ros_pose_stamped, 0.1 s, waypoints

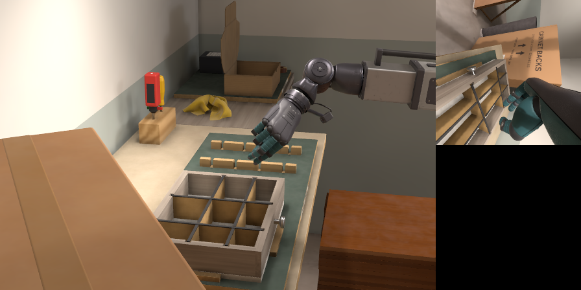R 732 -192 203, 60 -37 -71, 45 89 -8, 21, tips 13 30 122, 21 67 123, 4 65 123, -9 31 79, -18 32 71. Base. Camera 1246 1094 745, -29 -89 -35, -95 31 -1
pose: {position: {x: 0.7319, y: -0.1925, z: 0.2030}, orientation: {x: 0.200, y: 0.904, z: -0.124, w: 0.357}}
gripper: {position: 0.0208}
thumb: {thumb_x: 0.0130, thumb_y: 0.0301, thumb_z: 0.1216}
index: {index_x: 0.0214, index_y: 0.0668, index_z: 0.1233}
middle: {middle_x: 0.0043, middle_y: 0.0651, middle_z: 0.1232}
ring: {ring_x: -0.0085, ring_y: 0.0314, ring_z: 0.0785}
little: {little_x: -0.0185, little_y: 0.0320, little_z: 0.0709}
base: {forward: 0.0000, left: 0.0000, turn_left: 0.000}

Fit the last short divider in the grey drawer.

pose: {position: {x: 0.7118, y: -0.1869, z: 0.2056}, orientation: {x: 0.201, y: 0.905, z: -0.119, w: 0.355}}
thumb: {thumb_x: 0.0129, thumb_y: 0.0297, thumb_z: 0.1215}
index: {index_x: 0.0214, index_y: 0.0667, index_z: 0.1233}
middle: {middle_x: 0.0043, middle_y: 0.0650, middle_z: 0.1232}
ring: {ring_x: -0.0086, ring_y: 0.0314, ring_z: 0.0778}
little: {little_x: -0.0181, little_y: 0.0322, little_z: 0.0706}
base: {forward: -0.0006, left: 0.0000, turn_left: 0.000}
